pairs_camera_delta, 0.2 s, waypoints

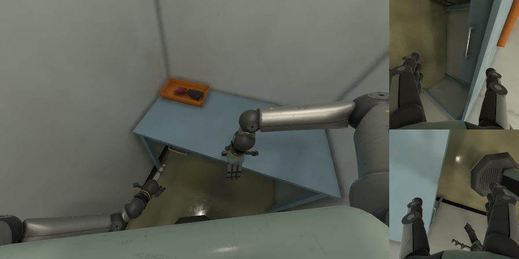R 172 162 700, -1 54 84, 5 84 -53, 126, tips 0 -76 145, 23 74 147, 0 74 147, -23 74 147. L -184 270 797, 28 -23 93, 22 -93 -29, 126, tips 0 76 145, 23 -74 147, 0 -74 147, -23 -74 147. Base. Head -6 53. Camera 1589, 0 -60 -80

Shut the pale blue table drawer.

R: position x=+0 y=+0 z=+0 thumb thumb_x=+0 thumb_y=+0 thumb_z=+0 index index_x=+0 index_y=+0 index_z=+0 middle middle_x=+0 middle_y=+0 middle_z=+0 ring ring_x=+0 ring_y=+0 ring_z=+0 | L: position x=-2 y=+1 z=-9 rotation rx=-0.9 ry=-0.2 rz=+0.0 thumb thumb_x=+0 thumb_y=+0 thumb_z=+0 index index_x=+0 index_y=+0 index_z=+0 middle middle_x=+0 middle_y=+0 middle_z=+0 ring ring_x=+0 ring_y=+0 ring_z=+0 | base forward=+0 left=+0 turn_left=+0.0
